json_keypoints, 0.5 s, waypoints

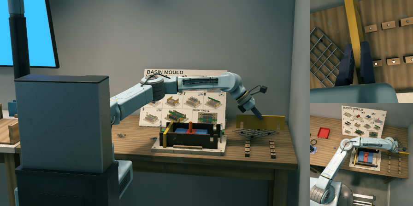R 504 -583 125, 0 -67 -74, -100 -1 0, 11. Base. Camera -1351 -539 631, 95 21 -24, 21 -98 -2
{"arm": {"points": [503.9, -502.6, 214.5, 519.8, -582.6, 125.2, 488.8, -582.8, 125.2]}, "base": [0.0, 0.0, 0.000]}

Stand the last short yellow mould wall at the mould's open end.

{"arm": {"points": [471.5, -472.5, 275.7, 504.2, -546.4, 186.4, 484.9, -552.2, 186.5]}, "base": [0.0, -0.1, 0.000]}
